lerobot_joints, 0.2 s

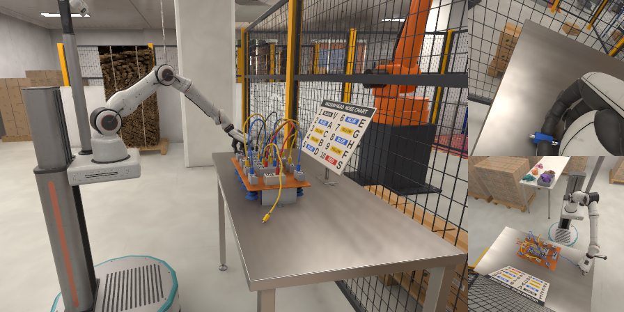R joints -19 50 82 134 -28 -80, 805 200 878, 7 15 -99, 90 -43 0, 0, tips 24 50 154, 28 79 156, 9 63 92, -14 59 82, -31 59 74. Torso joints 588. Base. Camera 205 -1385 1368, 31 91 -28, 95 -32 -1
{"j1.pos": -18.6, "j2.pos": 49.9, "j3.pos": 81.6, "j4.pos": 133.8, "j5.pos": -27.9, "j6.pos": -80.5, "grip.pos": 0, "thumb_x.pos": 24.3, "thumb_y.pos": 50.2, "thumb_z.pos": 154.1, "index_x.pos": 28.0, "index_y.pos": 79.2, "index_z.pos": 156.1, "middle_x.pos": 9.3, "middle_y.pos": 62.7, "middle_z.pos": 92.0, "ring_x.pos": -14.4, "ring_y.pos": 59.2, "ring_z.pos": 81.8, "little_x.pos": -30.8, "little_y.pos": 58.8, "little_z.pos": 73.9, "t1.pos": 587.9, "forward.pos": 0.0, "left.pos": 0.0, "turn_left.pos": 0.0}

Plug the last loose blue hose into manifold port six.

{"j1.pos": -18.6, "j2.pos": 49.3, "j3.pos": 81.7, "j4.pos": 134.7, "j5.pos": -28.3, "j6.pos": -81.3, "grip.pos": 0, "thumb_x.pos": 27.5, "thumb_y.pos": 73.1, "thumb_z.pos": 142.2, "index_x.pos": 30.9, "index_y.pos": 57.4, "index_z.pos": 143.2, "middle_x.pos": 9.3, "middle_y.pos": 63.3, "middle_z.pos": 90.1, "ring_x.pos": -14.2, "ring_y.pos": 60.4, "ring_z.pos": 80.4, "little_x.pos": -30.2, "little_y.pos": 58.9, "little_z.pos": 73.3, "t1.pos": 587.9, "forward.pos": 0.0, "left.pos": 0.0, "turn_left.pos": 0.0}
